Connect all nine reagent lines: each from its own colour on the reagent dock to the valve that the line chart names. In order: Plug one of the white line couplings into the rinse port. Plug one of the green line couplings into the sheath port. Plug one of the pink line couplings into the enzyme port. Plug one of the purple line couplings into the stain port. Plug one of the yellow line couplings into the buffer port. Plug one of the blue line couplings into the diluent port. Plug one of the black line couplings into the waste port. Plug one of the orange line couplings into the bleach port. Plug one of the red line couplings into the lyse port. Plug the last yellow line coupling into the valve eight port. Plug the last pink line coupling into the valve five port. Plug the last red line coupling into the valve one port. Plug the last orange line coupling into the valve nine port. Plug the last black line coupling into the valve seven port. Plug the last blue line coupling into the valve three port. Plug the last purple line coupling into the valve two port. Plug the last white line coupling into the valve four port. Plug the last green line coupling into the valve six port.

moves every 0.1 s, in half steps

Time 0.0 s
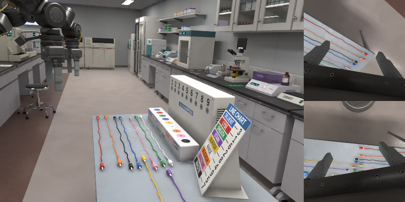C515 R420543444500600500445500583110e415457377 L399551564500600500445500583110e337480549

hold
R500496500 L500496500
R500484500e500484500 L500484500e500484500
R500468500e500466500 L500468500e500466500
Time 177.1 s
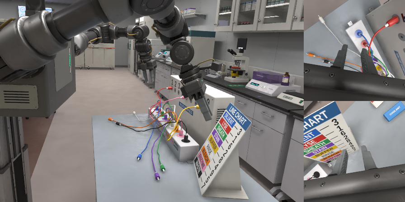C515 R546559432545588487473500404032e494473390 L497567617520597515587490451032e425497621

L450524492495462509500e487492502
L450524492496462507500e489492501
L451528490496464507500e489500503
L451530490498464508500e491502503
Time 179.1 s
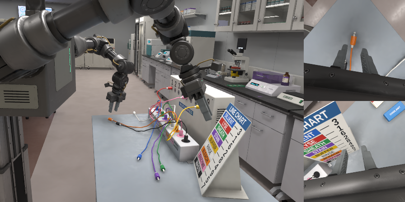C515 R545559432545588487473500404032e494473390 L443614609478595520568501573032e419515625

L492510498
hold
L500500500
hold
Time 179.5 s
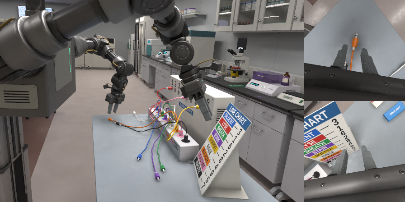C515 R545559432545588487473500404032e494473390 L442616609477595520567500575032e419515624

Le491512501
L499508504
L496520505
L493534508
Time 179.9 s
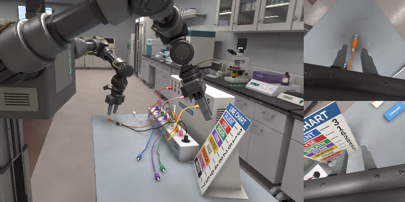C515 R545559432546588487473500404032e493473390 L441619610477595520566500575032e418518625

Re500498500 L490544511e497522501
L490544511500498500500e494526500
L491536510e494522500
L494524504
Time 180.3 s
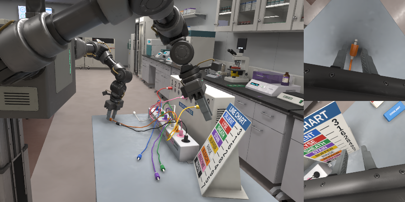C515 R546559432545588487473500404032e493473390 L439627612476595520566500575032e418522624

L497516501
hold
L498502499
hold
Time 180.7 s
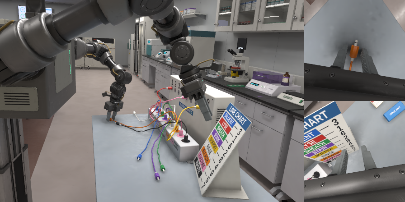C515 R546559432545588487473500404032e493473391 L439629612477595520566500575032e418523624

L498500499500500500468
L500498500
hold
hold
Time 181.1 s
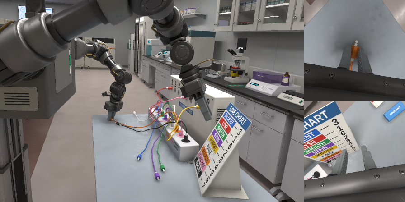C515 R546559432545588487473500404032e493473391 L439629612477595520566500575015e418523624

hold
hold
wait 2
L501490498
L504480495
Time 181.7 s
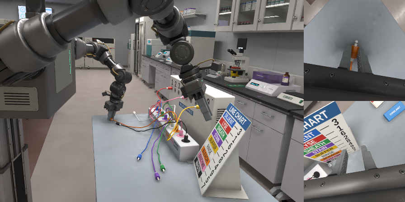C515 R546559432545588487473500404032e493473391 L439627612477595520566500575015e418523624

L510466489498502499500
L519454479498506499500
L530454461496514499500
L543460445492520498500
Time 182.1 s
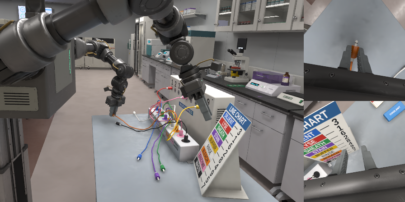C515 R545559432545588487473500404032e493473391 L444618606479596520571501570015e419521624

R501500498 L552468431489526496500
L555472423487530496500
L553470423486534498500
L552464424484534497500e554470482
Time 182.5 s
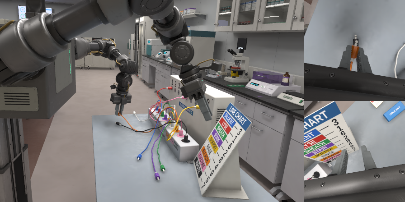C515 R546559432545588487473500404032e493473390 L456612590486598514585505552015e430518622

L547456427482534496500e545460483
L541448431482532496500
L536440436482534496500e520464492
L530432440481534494500e509452490
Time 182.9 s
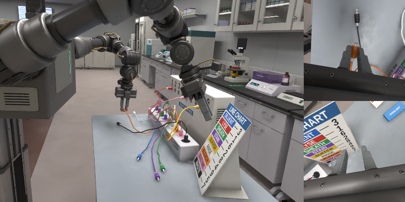C515 R546559432545588487473500404032e493473390 L464600576491600505596507528015e438510618

L524424445481534494500e500450494
L519420449483534494500e496454494
L521422450485534495500e501446490
L525426449487534494500e507446485
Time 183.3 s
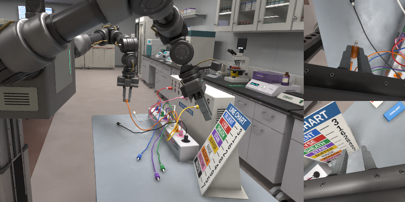C515 R545559432545588487473500404032e493473390 L469583565496600494600504502015e438499616

L529430451490534492500e512452483
L531436451490534491500e515462480
L533440452492534491500e518460478
L535444450495536490500
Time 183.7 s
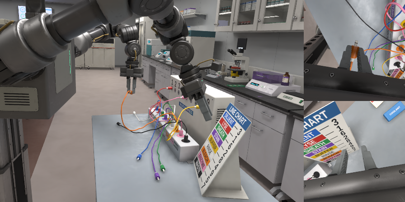C515 R545559432545588487473500404032e493473390 L476569554500599489597497476015e442489612

L542452449497536491500
L550464449499534489500
L559476448502534488500
L565488448506534487500
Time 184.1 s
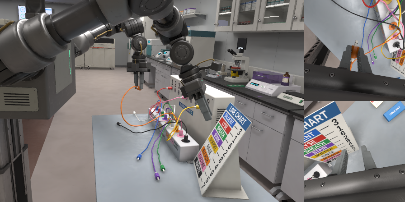C515 R545559432545588487473500404032e493473390 L487562543505599489587490452015e451482604

L570494447509534486500
L571496445509534486500e561480436
L572498446509534486500e555480434
L574502446511532487500
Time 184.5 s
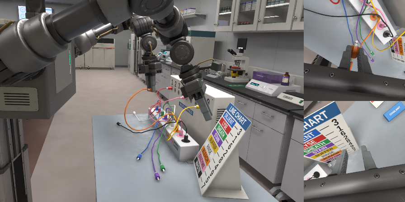C515 R545559432545588487473500404032e493473390 L502562531512599494571487430015e464478590

L579508446511532487500
L583516447512532489500
L589524447514530490500
L591528446516530489500
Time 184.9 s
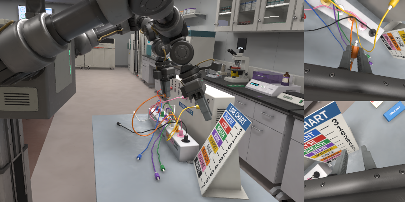C515 R545559432545588487473500404032e493473390 L518565521518598499554489417015e477478572

L591530446516530489500e548512404
L591528446514530488500e542514404
L590528450514528490500e539528414
L585528458514524490500e534536423
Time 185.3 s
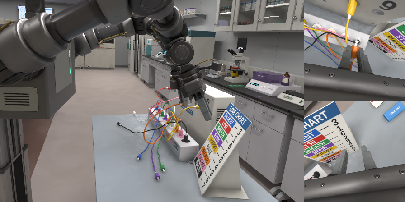C515 R545559432545588487473500404032e493473390 L540572508526596506532497405015e486483552

L574528474509518492500
L561524486506512496500
L540516500
L523508506
